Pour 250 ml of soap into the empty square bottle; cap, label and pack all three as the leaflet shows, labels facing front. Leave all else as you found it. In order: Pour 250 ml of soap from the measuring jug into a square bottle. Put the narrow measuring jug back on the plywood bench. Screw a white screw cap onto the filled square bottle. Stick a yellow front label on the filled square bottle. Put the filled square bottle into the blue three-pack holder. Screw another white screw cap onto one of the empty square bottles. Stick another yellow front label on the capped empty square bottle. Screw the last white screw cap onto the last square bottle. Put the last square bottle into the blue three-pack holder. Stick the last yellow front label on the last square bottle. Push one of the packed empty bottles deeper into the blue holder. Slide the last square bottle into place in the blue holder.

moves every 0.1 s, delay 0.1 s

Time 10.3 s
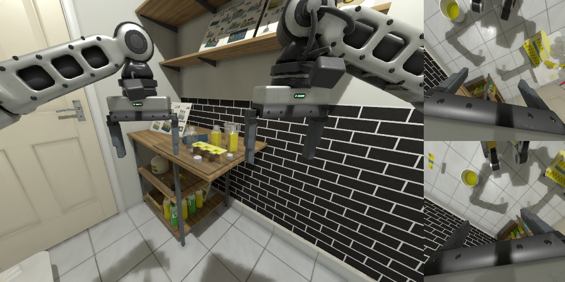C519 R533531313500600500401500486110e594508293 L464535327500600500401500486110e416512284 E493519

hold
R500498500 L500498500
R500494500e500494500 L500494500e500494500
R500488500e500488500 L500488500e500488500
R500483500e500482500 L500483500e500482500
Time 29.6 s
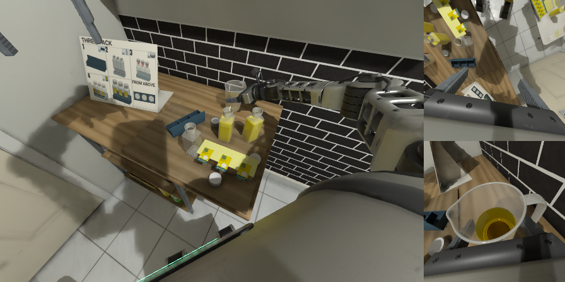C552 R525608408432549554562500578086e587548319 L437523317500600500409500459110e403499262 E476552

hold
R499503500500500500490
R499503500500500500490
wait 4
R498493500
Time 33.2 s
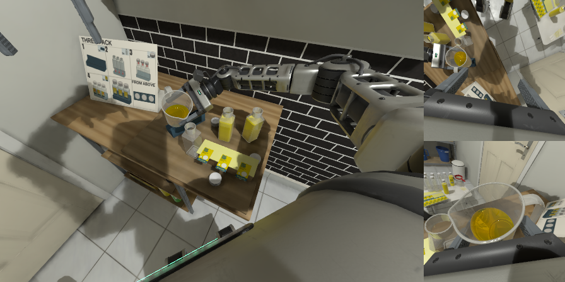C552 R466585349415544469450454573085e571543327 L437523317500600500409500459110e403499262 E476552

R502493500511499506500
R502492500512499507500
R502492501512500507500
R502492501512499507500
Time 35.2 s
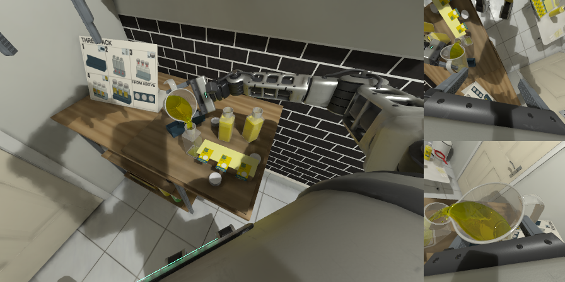C552 R468577348406530485466416542085e581548322 L437523317500600500409500459110e403499262 E476552

hold
R501498499501500501500
hold
R500499500501500501500
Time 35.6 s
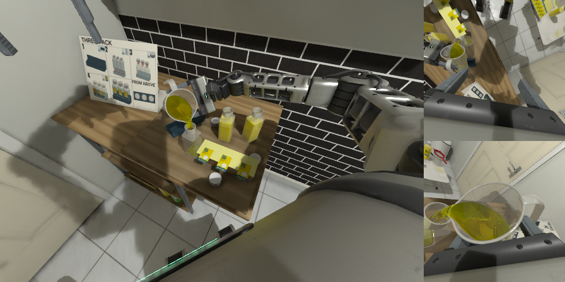C552 R468577348406530485467415541085e582549322 L437523317500600500409500459110e403499262 E476552

R500499500
R500498500501500501500
hold
R500499499501500501500
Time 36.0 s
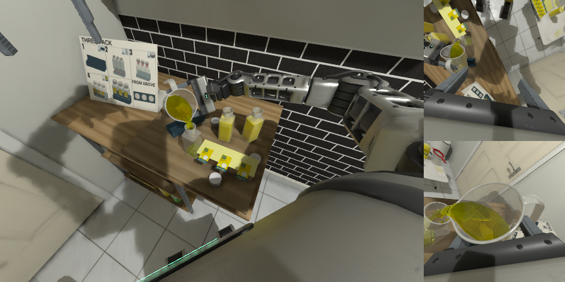C552 R468577348405529486468414540085e582549321 L437523317500600500409500459110e403499262 E476552

R500499499
R500499500501500501500
R501498500
R501499499501500501500
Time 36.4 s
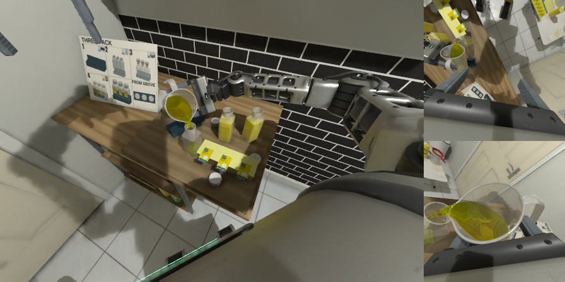C552 R468577348405528486469414539085e582549321 L437523317500600500409500459110e403499262 E476552

hold
R500499500501500500500
R500498500502500501500
hold
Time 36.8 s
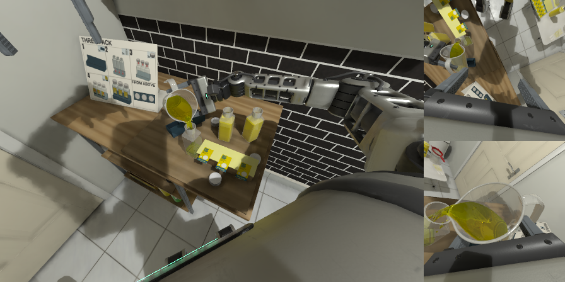C552 R468576348405528487469413538085e583549321 L437523317500600500409500459110e403499262 E476552

hold
R500498500501500501500
R500498500
R500498500501500501500
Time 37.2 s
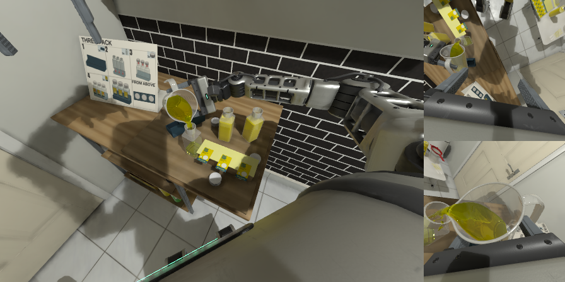C552 R468576348405527487470412537085e583550321 L437523317500600500409500459110e403499262 E476552

hold
R500499500501500501500
R500499499
R500499499501500501500
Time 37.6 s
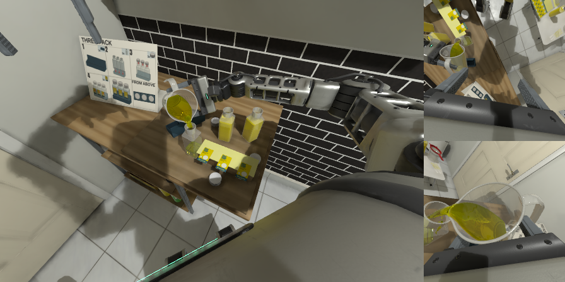C552 R468576348404526487471411536085e583550321 L437523317500600500409500459110e403499262 E476552

hold
R501499500501500500500
R501498500501500500500
R500498499501500501500
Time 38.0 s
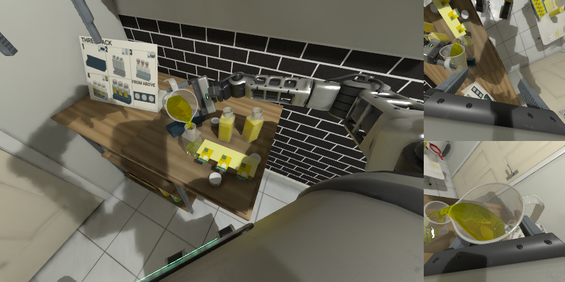C552 R468576348404526487471411535085e583550320 L437523317500600500409500459110e403499262 E476552

R500499499501500501500
R500499499501500501500
R500498500502500501500
hold
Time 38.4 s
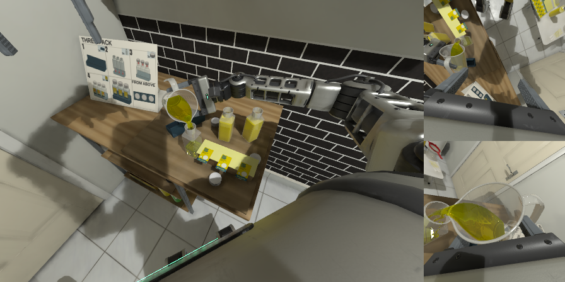C552 R468575348404525488472410533085e584551320 L437523317500600500409500459110e403499262 E476552

R500498500501500501500
hold
R501499499501500501500
R501499499
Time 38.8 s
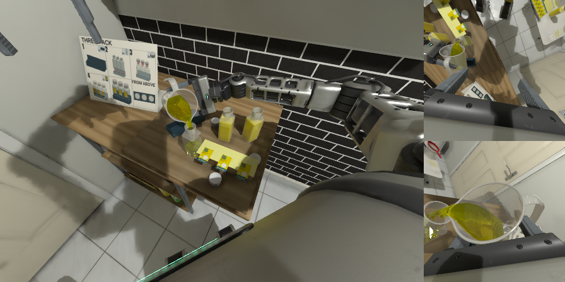C552 R468575348404524488473409532085e584551320 L437523317500600500409500459110e403499262 E476552

R500499500501500501500
R500498500
R500499499501499501500
R501499499502500501500e500497501
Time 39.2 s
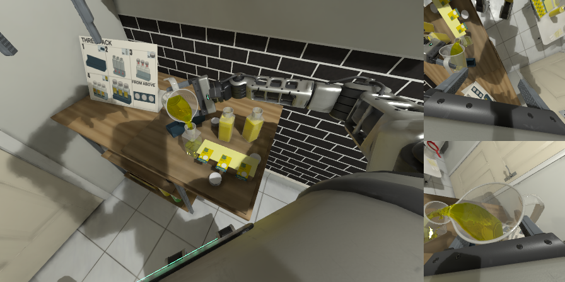C552 R468574347404524488474409531085e584551320 L437523317500600500409500459110e403499262 E476552

R500499500e500497501
hold
R500499500
hold
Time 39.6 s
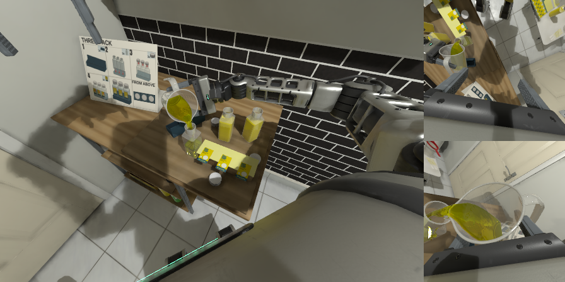C552 R468574347403523489474408530085e584551320 L437523317500600500409500459110e403499262 E476552

hold
hold
hold
hold
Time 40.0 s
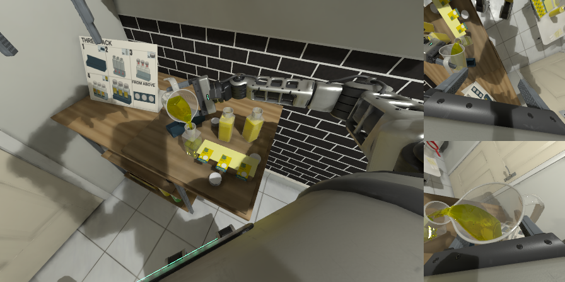C552 R468574347403523489474408530085e584551320 L437523317500600500409500459110e403499262 E476552

hold
hold
hold
hold
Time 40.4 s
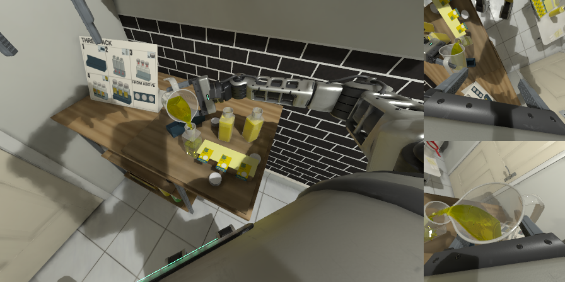C552 R468574347403523489474408530085e584551320 L437523317500600500409500459110e403499262 E476552

R500499500501500501500
R501498500
R501498499501500501500
hold
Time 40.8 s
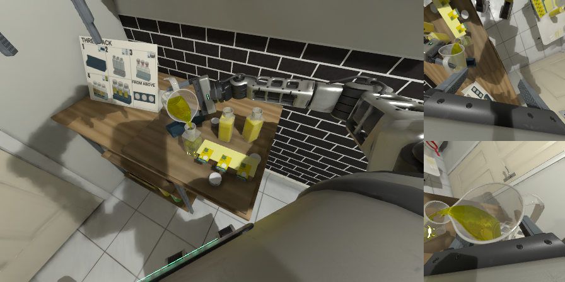C552 R469574347403522489475408529085e585551319 L437523317500600500409500459110e403499262 E476552

R500500499501500501500
R500499500502499501500
hold
R500498500501500501500
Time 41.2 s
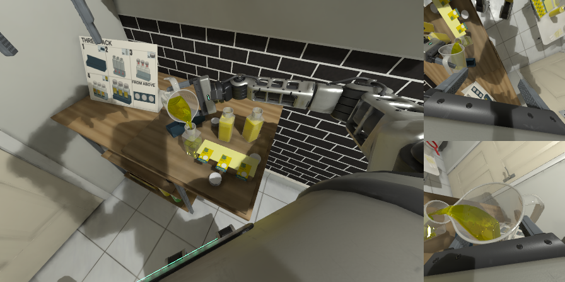C552 R469574347403522489476407527085e585551319 L437523317500600500409500459110e403499262 E476552

R500498499
R500498499501500501500
R500498500502500501500
R501499500502500501500
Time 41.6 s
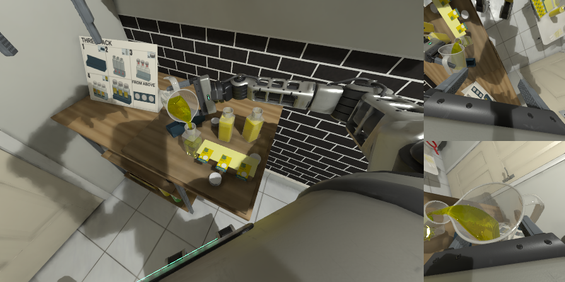C552 R469573347403521489477406526085e585552319 L437523317500600500409500459110e403499262 E476552

R501499499501500501500
R500499499501500501500
R500499499501500501500
R500499499501500501500e500507497
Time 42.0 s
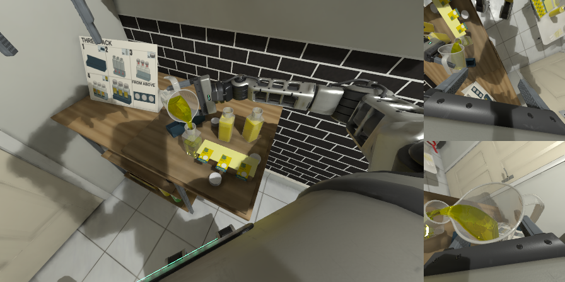C552 R469573347403520490478405524085e585552319 L437523317500600500409500459110e403499262 E476552

R501498500502500501500
hold
R500499500501500501500
R500499499501500501500
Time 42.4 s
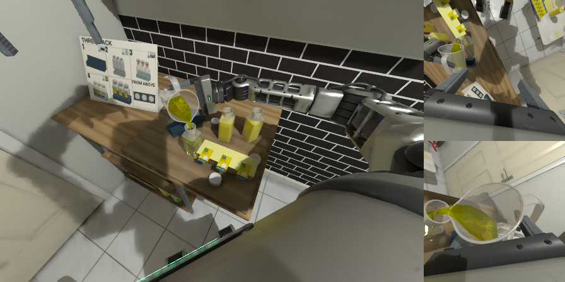C552 R469573347402519490479405522085e585554318 L437523317500600500409500459110e403499262 E476552

R500499499501500501500
R501498500501500501500
R501499500501500501500
R500499500501500501500
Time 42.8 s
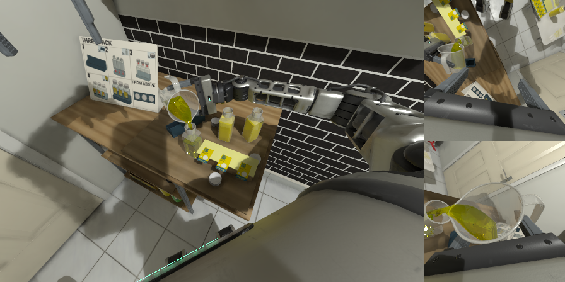C552 R469572347402518490481404521085e586555317 L437523317500600500409500459110e403499262 E476552

hold
hold
hold
hold
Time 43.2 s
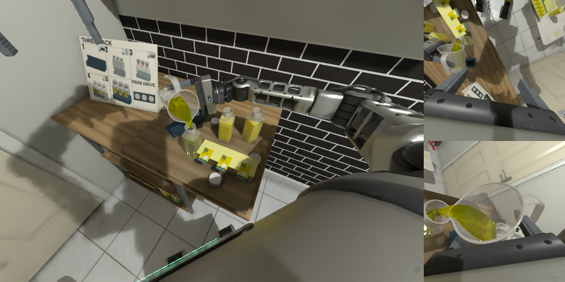C552 R469572347402517490481404520085e586555317 L437523317500600500409500459110e403499262 E476552

hold
hold
hold
hold
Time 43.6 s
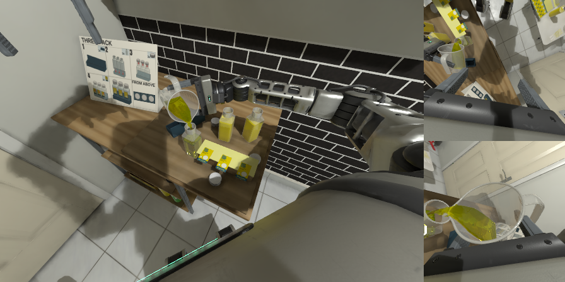C552 R469572347402517490481404520085e586555317 L437523317500600500409500459110e403499262 E476552

hold
hold
hold
hold
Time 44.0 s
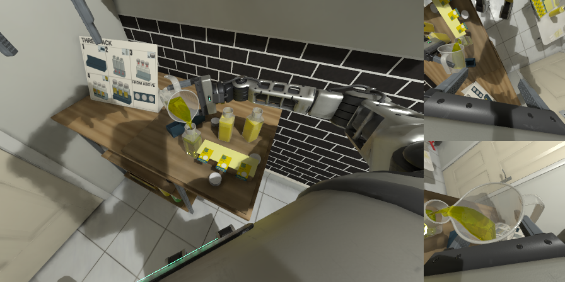C552 R469572347402517490481404520085e586555317 L437523317500600500409500459110e403499262 E476552

hold
hold
R500501500499500499500
R499504502495500496500
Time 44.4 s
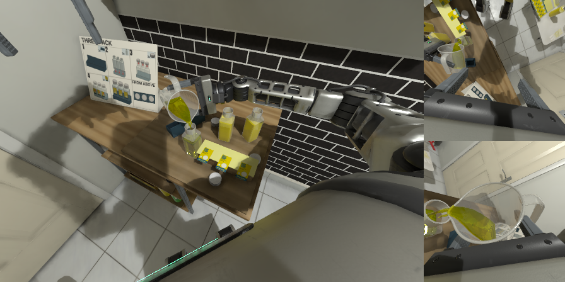C552 R469572346402518490481404521085e586555317 L437523317500600500409500459110e403499262 E476552

R498508504490500493500
R497510504486500491500
R498511503484500489500
R498511503483500488500
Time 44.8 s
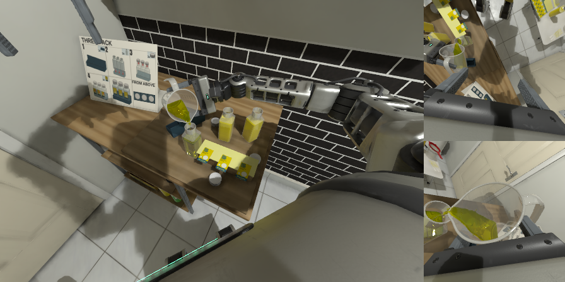C552 R468576348405528486469413538085e582551321 L437523317500600500409500459110e403499262 E476552

R498511503483501488500
R499510502483501488500
R499509501482500488500
R500509500480500487500
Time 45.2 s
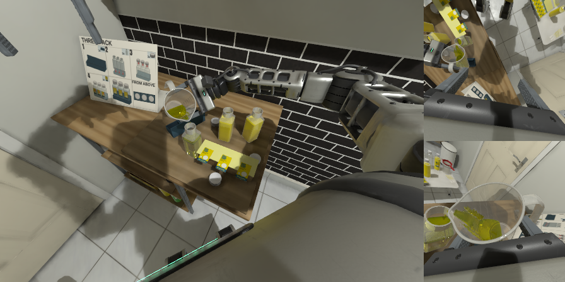C552 R468580349410539479456430556085e579547324 L437523317500600500409500459110e403499262 E476552

R500508499481500487500
R500505500489500492500
hold
hold
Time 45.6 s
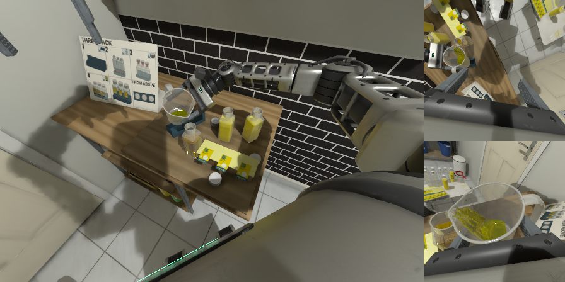C552 R467583349417546470447450569085e572544327 L437523317500600500409500459110e403499262 E476552

R500499500500500500500
hold
hold
hold
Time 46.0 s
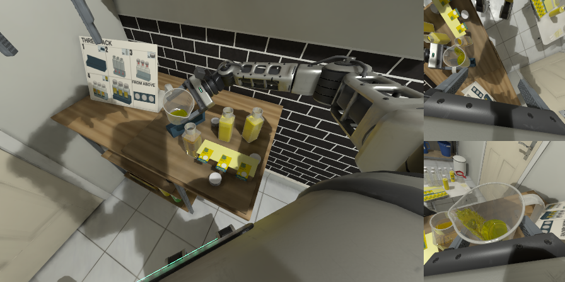C552 R467583349417546469447451569085e572544327 L437523317500600500409500459110e403499262 E476552

hold
hold
hold
hold
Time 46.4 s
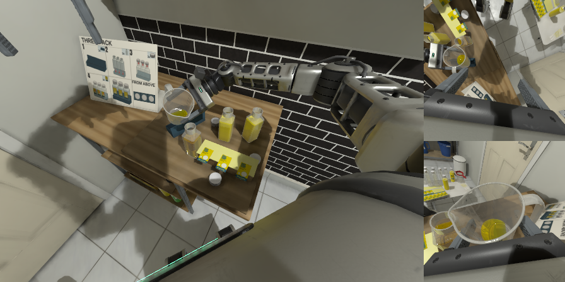C552 R467583349417546469447450569085e572544327 L437523317500600500409500459110e403499262 E476552

hold
hold
hold
hold
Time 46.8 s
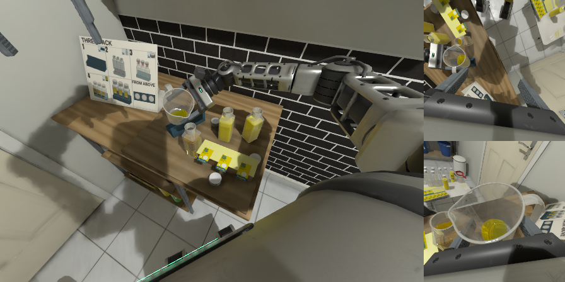C552 R467583349417546469447450569085e572544327 L437523317500600500409500459110e403499262 E476552

hold
hold
hold
hold
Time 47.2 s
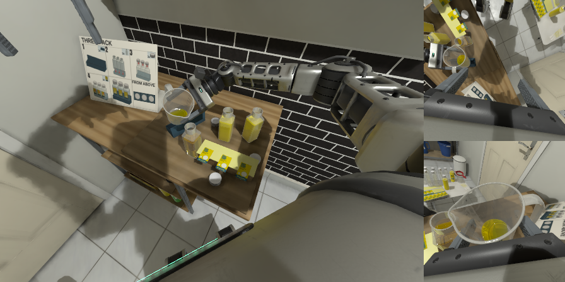C552 R467583349417546469447450569085e572544327 L437523317500600500409500459110e403499262 E476552

hold
hold
hold
hold
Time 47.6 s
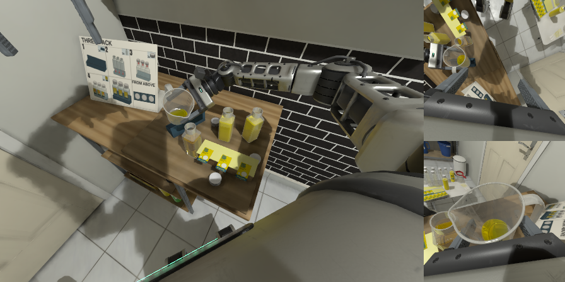C552 R467583349417546470447450569085e572544327 L437523317500600500409500459110e403499262 E476552

hold
hold
hold
hold
